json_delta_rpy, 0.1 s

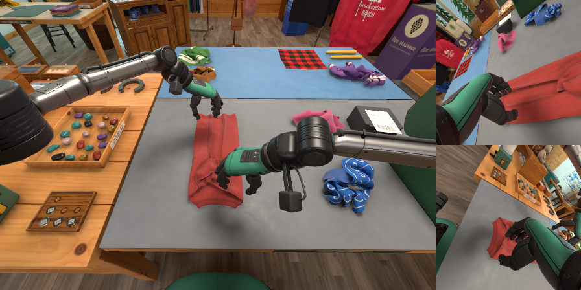R 338 -47 91, 1 0 -100, 33 94 1, 44, tips 15 17 124, 21 76 125, 4 76 125, -12 76 121, -28 79 109. L 608 39 97, 1 0 -100, -26 97 -1, 44, tips 15 -17 124, 21 -76 126, 4 -76 126, -12 -77 121, -28 -79 109. Base. Head 0 43. Camera 120 1 500, 66 0 -75, 0 -100 0

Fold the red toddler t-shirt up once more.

{"right": {"position": {"x": 0.5, "y": -0.1, "z": -0.2}}, "left": {"position": {"x": 0.5, "y": -0.1, "z": -0.3}}, "base": {"forward": 1.0, "left": -0.1, "turn_left": 0.0}}
